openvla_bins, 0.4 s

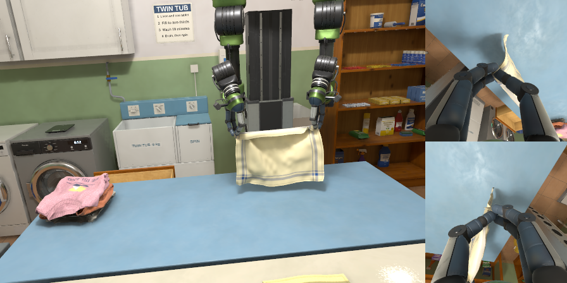R 89 -38 1184, 6 94 34, -49 -27 83, 0, tips 0 -9 143, 12 1 146, -12 2 146. L 410 -65 1205, 6 94 35, -60 31 -74, 0, tips 0 4 144, 12 -5 146, -12 -8 147. Base. Camera 1458, -6 -95 -31

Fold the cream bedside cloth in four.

131 147 108 128 128 128 1 128 128 128 128 128 128 128 128 128 131 147 108 128 123 126 0 128 128 128 128 128 128 128 128 128 128 128 128
